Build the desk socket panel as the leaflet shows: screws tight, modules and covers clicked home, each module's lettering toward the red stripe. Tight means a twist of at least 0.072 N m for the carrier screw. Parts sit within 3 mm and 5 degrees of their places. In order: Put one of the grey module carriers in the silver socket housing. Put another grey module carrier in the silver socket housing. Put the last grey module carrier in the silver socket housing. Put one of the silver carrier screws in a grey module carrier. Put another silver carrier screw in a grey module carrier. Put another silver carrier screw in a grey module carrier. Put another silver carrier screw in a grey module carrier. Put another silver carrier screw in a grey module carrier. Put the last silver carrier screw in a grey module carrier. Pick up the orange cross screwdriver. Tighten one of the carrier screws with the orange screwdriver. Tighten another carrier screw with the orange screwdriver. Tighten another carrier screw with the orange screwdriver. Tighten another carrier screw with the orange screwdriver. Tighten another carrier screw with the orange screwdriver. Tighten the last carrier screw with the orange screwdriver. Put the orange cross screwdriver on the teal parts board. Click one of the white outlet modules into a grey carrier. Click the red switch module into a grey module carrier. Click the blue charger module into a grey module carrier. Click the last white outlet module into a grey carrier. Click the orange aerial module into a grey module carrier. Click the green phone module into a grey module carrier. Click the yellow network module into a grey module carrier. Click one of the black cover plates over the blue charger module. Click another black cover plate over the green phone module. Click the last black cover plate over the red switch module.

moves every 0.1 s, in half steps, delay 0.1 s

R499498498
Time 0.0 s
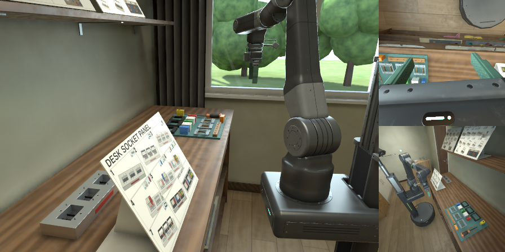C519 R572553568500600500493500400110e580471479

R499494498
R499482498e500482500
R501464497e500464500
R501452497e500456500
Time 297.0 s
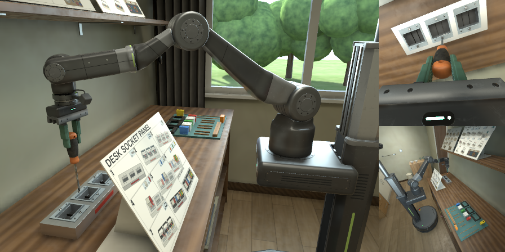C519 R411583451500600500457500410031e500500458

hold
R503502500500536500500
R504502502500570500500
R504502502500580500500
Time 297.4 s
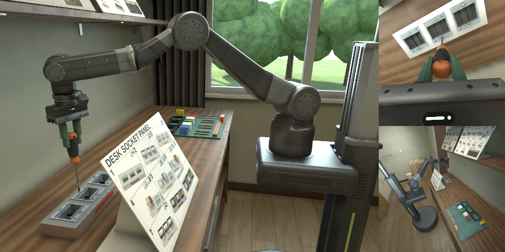C519 R411583451500600500441500419031e500500458

R504502502500576500500
R504502502500548500500
hold
R501502502500506500500
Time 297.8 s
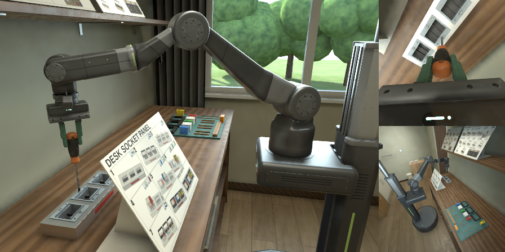C519 R411583452500600500413500450031e500499458

hold
hold
R504502502500542503500
R504502502500574503500
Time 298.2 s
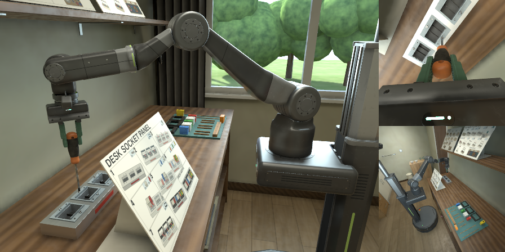C519 R411583452501600500411500454031e500500458

R503502500500554500500
R501502502500522500500
hold
hold
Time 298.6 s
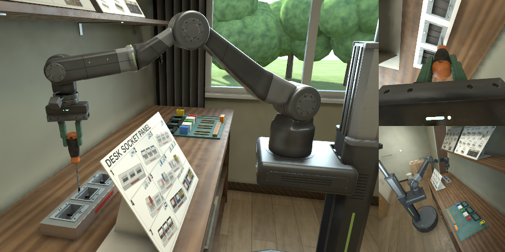C519 R411583451500600500402500483031e500499458

R501498502500498500500
R501494502500492500500
R502484503501484502500
R502474503500472503500
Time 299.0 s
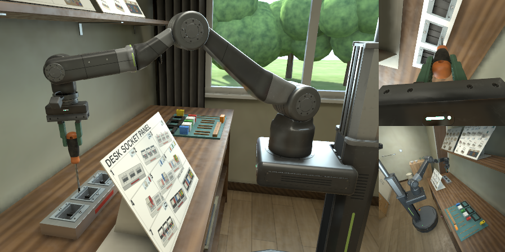C519 R411583451501600500402501478031e500499458

R504480505498438501500
R504490512500404500500
R504496522500388500500
R506498528500384500500
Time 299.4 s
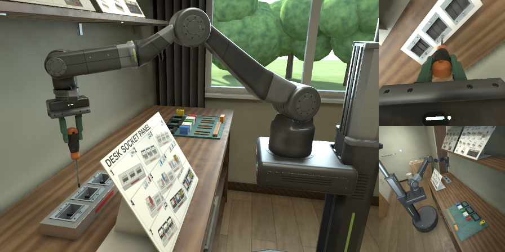C519 R411580453500600500428500431031e501497459

R508498534500384500500
R509498538500384500500
R510498543500384500500
R511498544501384502500
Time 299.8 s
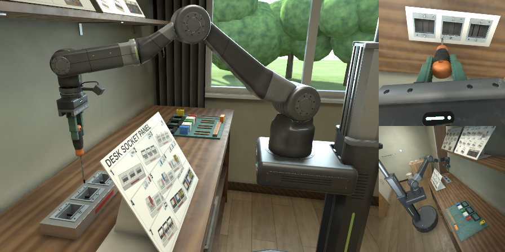C519 R413580461500600499508499400031e502495463

R510496543501384502500
R513496540500384500500
R512498539500384500500
R510498533501382502500
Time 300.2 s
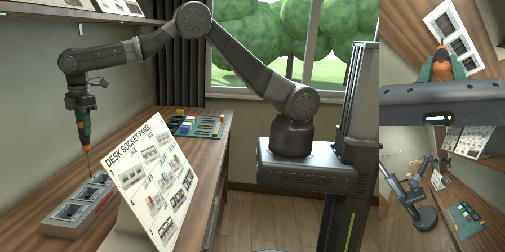C519 R415580471500600500588500452031e503492468

R509498526501382502500
R507498520500384500500
R506498511500384500500
R505498504500392500500
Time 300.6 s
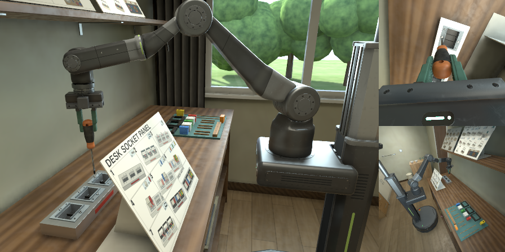C519 R416580475500600500596500527031e504491470

R503496500500434500500
R503498500500476500500
R503498500
hold
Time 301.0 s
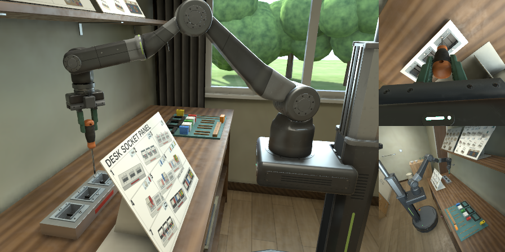C519 R416580475500600500577500564031e504490470

hold
hold
R503504500
R502508499
R502510499
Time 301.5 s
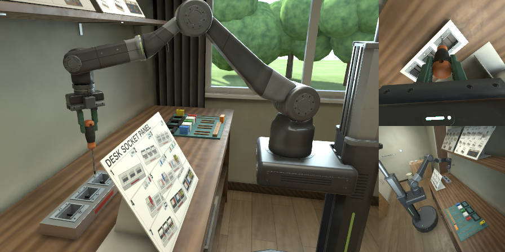C519 R416580475500600500577500564031e504491470

R501508502500508500500
R501506502500548500500
R501504502500592500500
R501504502500614500500
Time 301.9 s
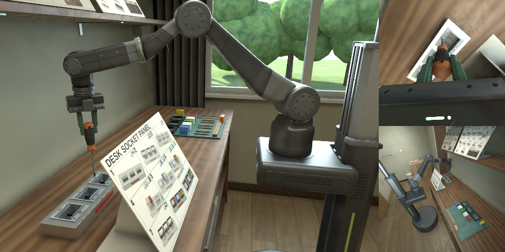C519 R416582474500600500591500542031e503491470

R500504503500618500500
R501504504500616500500
R502504503500616500500
R502502503500618500500
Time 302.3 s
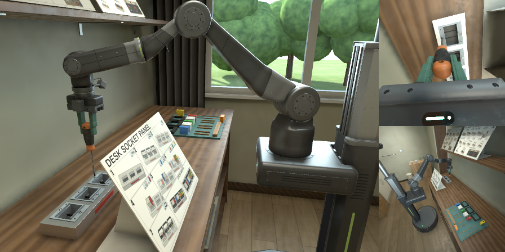C519 R416582475500600500590500457031e503492470

R502502503500618500500
R502502503500618500500
R502502503500618500500
R504502502500616500500
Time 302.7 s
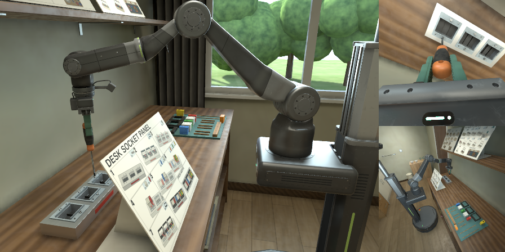C519 R416582475500600500523500403031e503492470

R505502504500616500500
R504502502500618500500
R504502502500618500500
R506502501500616500500
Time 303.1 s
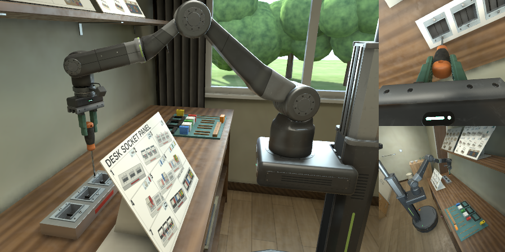C519 R416582476500600500439500421031e503492471

R506502501500618500500
R504502499500618500500
R504502499500616500500
R504502499500616500500
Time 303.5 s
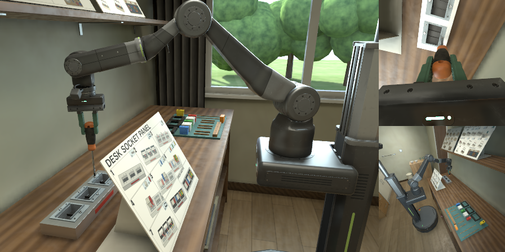C519 R416582475500600500400500497031e503491471

R504502499500618500500
R503502500500618500500
R502502499500608500500
R503502500500568500500
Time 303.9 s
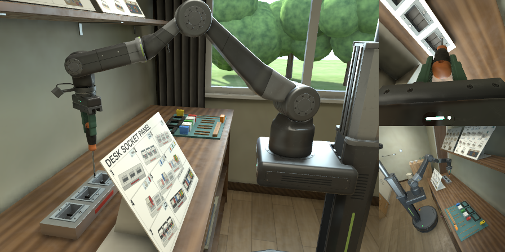C519 R417582475500600499434501575031e504491470

hold
R503502500500504500500
hold
hold
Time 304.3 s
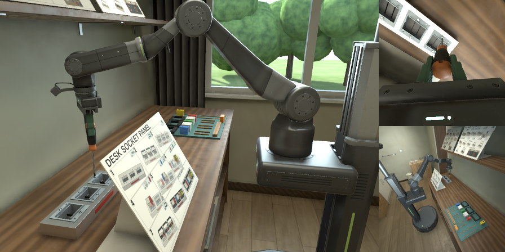C519 R417582475500600499451500587031e504491470

R501496502
R501490502500492500500
R502490503501450502500
R502494503501406502500
R502496503500388500500
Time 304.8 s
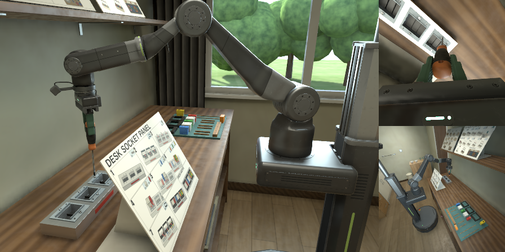C519 R416581475500600500437500578031e504491470

R501496502500384500500
R501498502500384500500
R501498502500384500500
R501498502500382500500
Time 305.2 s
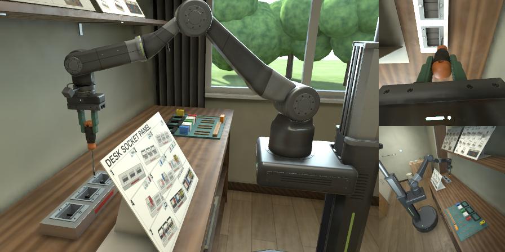C519 R416581475500600500400500503031e504491470

R501498502500382500500
R501498502500384500500
R501498502500384500500
R501498502500384500500
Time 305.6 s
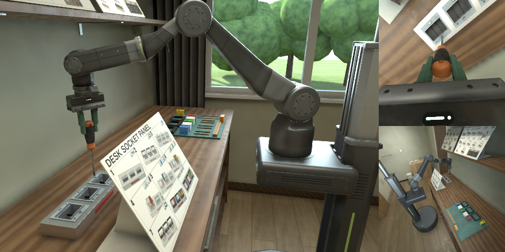C519 R416581475500600500435500424031e504491471

R500498500500384500500
R502498499500382500500
R502498499500382500500
R502496499500384500500
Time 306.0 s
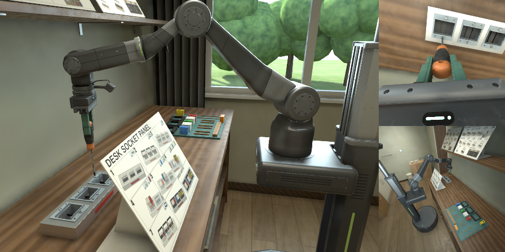C519 R416581475500600500518500402031e503491471

R502496499500384500500
R503498500501384502500
R504498499500382503500
R504496499500382500500
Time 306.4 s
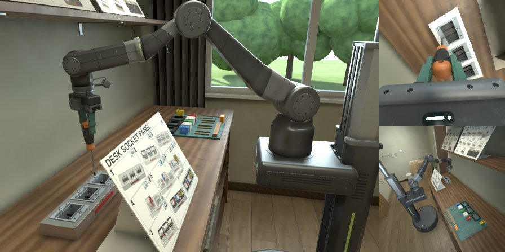C519 R416581475500600500592500462031e504491470

R503498500500384500500
R503500500500384500500
R506498501500392500500
R504504499500432500500
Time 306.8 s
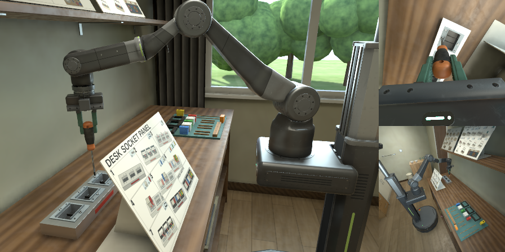C519 R416581475500600500593500538031e503491470

R503510500500484500500
R501508502500546500500
R502504503500594500500
R501502502500614500500
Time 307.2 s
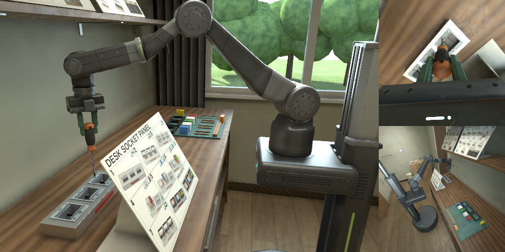C519 R416582474500600500586500551031e503491470

R501502502500618500500
R501502502500618500500
R502502503500618500500
R502502503499618498500
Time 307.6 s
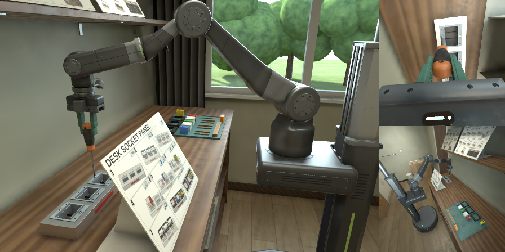C519 R416582475500600500594500467031e503492470

R502502503499618498500
R502502503500618500500
R504502502500618500500
R504502502500620500500
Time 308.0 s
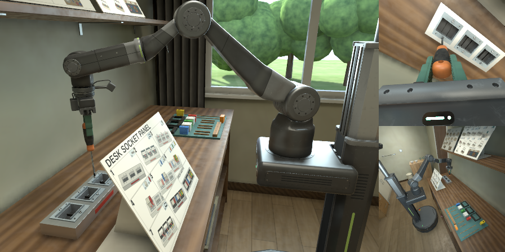C519 R416582475500600500534500406031e503492470

R504502502498620501500
R504502502498618501500
R504502502498618501500
R504502502500618500500
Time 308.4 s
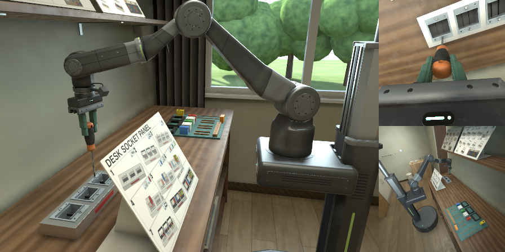C519 R416582475500600500439500420031e503491471

R503502500500618500500
R503502500500618500500
R503502500500620500500
R503502500501620502500
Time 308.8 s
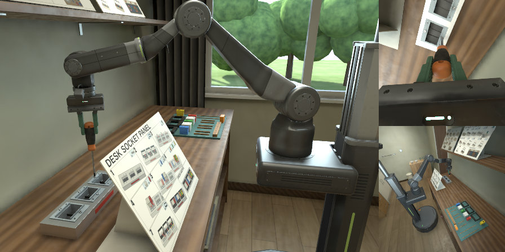C519 R416582475501600500401501485031e503492470

R504502499501618502500
R503502500501618502500
R503502500500610500500
R501502502500570500500
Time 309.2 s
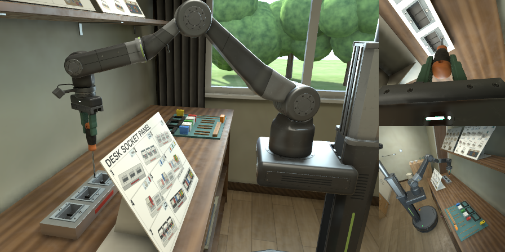C519 R417583475500600500427500568031e503491470

hold
hold
hold
R504496502
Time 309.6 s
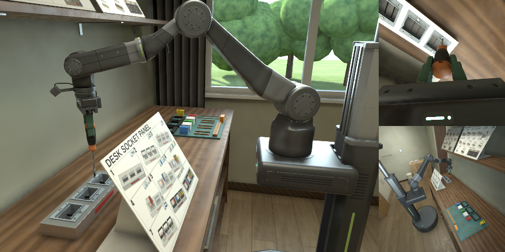C519 R417583475500600500450501587031e503491470

R504490502501494502500
R502490503501452502500
R502492503501406502500
R501496502500388500500
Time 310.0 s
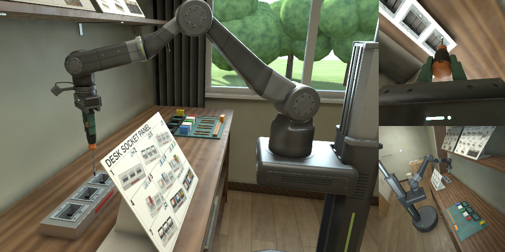C519 R417582475500600500430500571031e504490470

R501496502500384500500
R501498502500384500500
R501498502500384500500
R500498503500384500500
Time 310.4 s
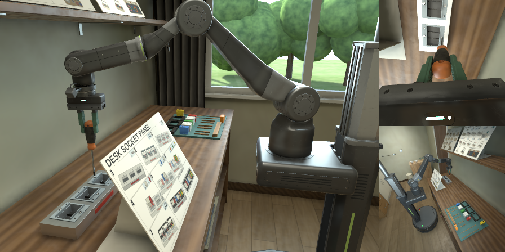C519 R416581475500600500400500492031e504490471

R500498503500382500500
R501498502500382500500
R503498500500384500500
R503498500500384500500
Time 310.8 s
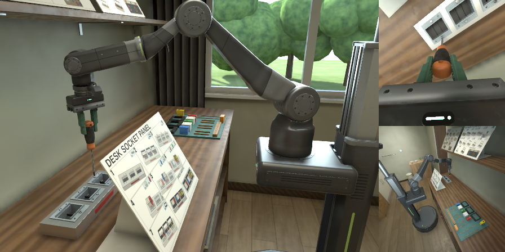C519 R416581475500600500444500417031e504491471

R500498500500384500500
R500498500500384500500
R502498499501382502500
R502496499501382502500
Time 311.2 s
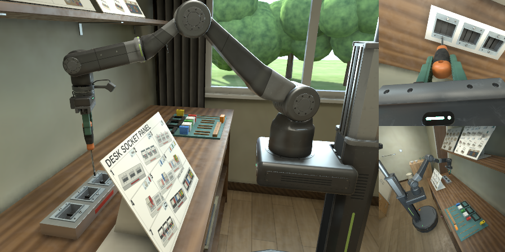C519 R416582475500600500529500404031e503492471

R502496499500384500500
R503498500500384500500
R503498500500382500500
R504498499500382500500
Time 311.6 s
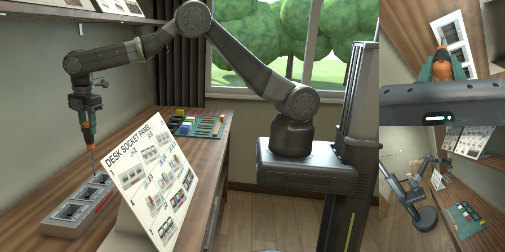C519 R416581475500600500592500462031e503491470

R504498499500384500500
R503498500498384501500
R503498500498392501500
R504504502501432502500
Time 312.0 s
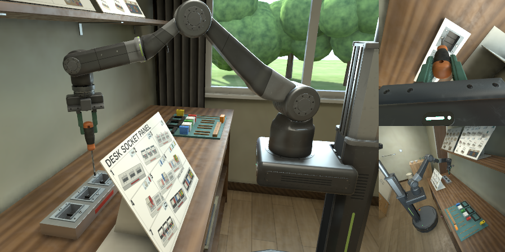C519 R416581475500600500588500547031e503491470

R503510500501484502500
R503508500500546500500
R501504502500594500500
R501502502500614500500
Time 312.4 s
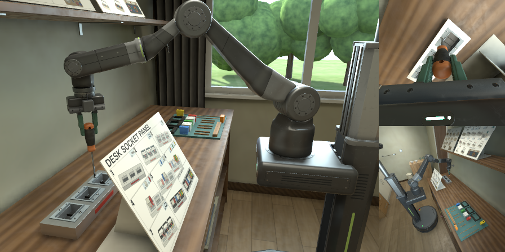C519 R416583475500600500591500542031e503491470

R501502502500618500500
R502502503500618500500
R502502503500618500500
R502502503499618498500
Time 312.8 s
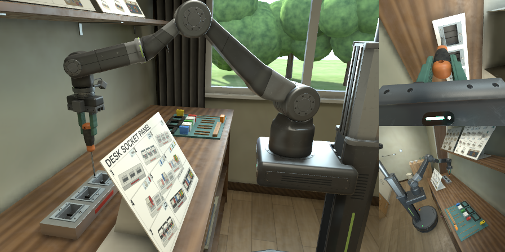C519 R416583475499600500590501457031e503492470

R502502503499618498500
R502502503500620500500
R504502502500620500500
R504502502500618500500
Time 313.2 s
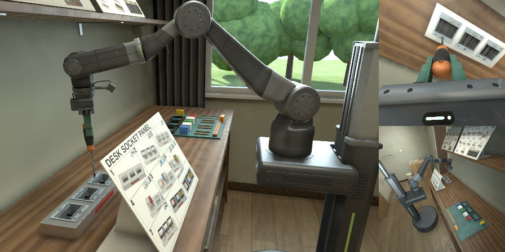C519 R416583475500600500523500403031e503492470

R504502502500618500500
R504502502498618501500
R504502502498618501500
R504502502500620500500
